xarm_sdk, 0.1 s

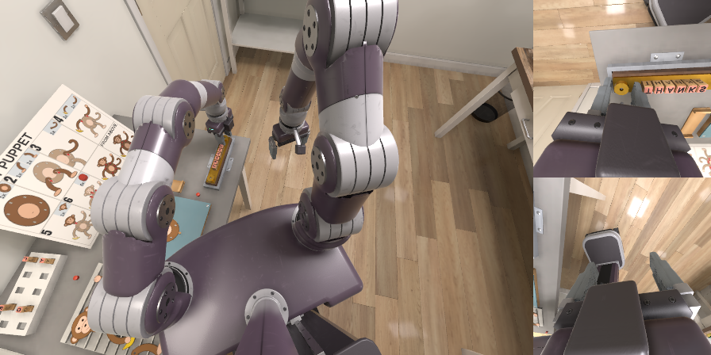R 332 -248 124, 0 0 -100, 0 -100 0, 94. L 512 -78 51, 0 0 -100, -65 76 0, 37. Base. Camera -2 -26 758, 38 -17 -91, -40 -92 0
right.set_servo_cartesian([332.1, -247.6, 124.3, -180.0, 0.1, 0.0])
right.set_gripper_position(850)
left.set_servo_cartesian([511.7, -77.8, 50.8, 179.8, -0.2, -139.2])
left.set_gripper_position(339)
base.move(0.0, 0.0, 0.0)

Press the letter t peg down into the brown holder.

right.set_servo_cartesian([332.1, -247.5, 124.3, -180.1, 0.0, 0.0])
left.set_servo_cartesian([512.2, -77.5, 58.7, 180.1, 0.0, -139.2])
left.set_gripper_position(538)
base.move(-0.2, 0.0, 0.0)
